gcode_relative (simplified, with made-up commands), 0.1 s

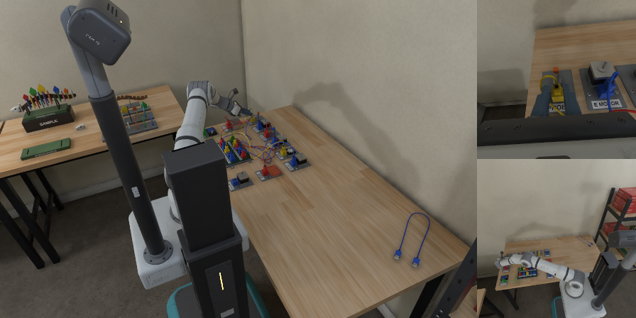R 699 -497 62, -1 -83 -56, -100 1 0, 21. Base. Camera -748 101 910, 76 -27 -60, -38 -92 -7

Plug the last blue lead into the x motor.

G91 G1 X-2.1 Y6.2 Z17.3 A-0.5 B0.5 C2.3 S30.7
